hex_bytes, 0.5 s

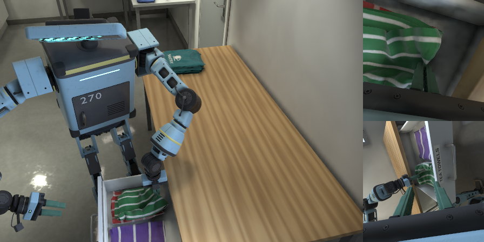R -473 1020 683, 84 50 20, -49 86 -12, 41. L -114 1169 879, 6 100 1, 97 -6 22, 4. Base. Camera 1893, 0 64 77, 100 0 0

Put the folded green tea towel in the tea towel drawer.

800800800800800800A097F8895801800800800F36800800800
